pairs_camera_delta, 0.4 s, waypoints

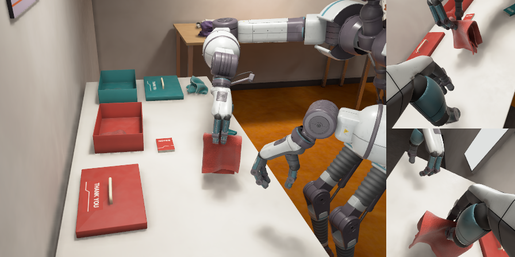R 99 30 1230, -3 89 46, -19 44 -88, 6, tips 20 48 151, 29 73 153, 6 74 154. L 250 157 1063, 10 90 42, 91 8 -40, 43, tips 21 -26 153, 30 -90 155, 6 -90 154. Base. Camera 789, 2 -88 -47

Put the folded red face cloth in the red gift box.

R: position x=-27 y=-2 z=-10 rotation rx=-4.2 ry=+8.2 rz=+6.3 grip=-6 thumb thumb_x=+3 thumb_y=+12 thumb_z=-4 index index_x=+0 index_y=-9 index_z=-3 middle middle_x=+0 middle_y=-3 middle_z=-1 | L: position x=+0 y=+0 z=+0 grip=-1 thumb thumb_x=+0 thumb_y=+0 thumb_z=+0 index index_x=+0 index_y=+0 index_z=+0 middle middle_x=+0 middle_y=-1 middle_z=+0 | base forward=+0 left=+0 turn_left=+0.0
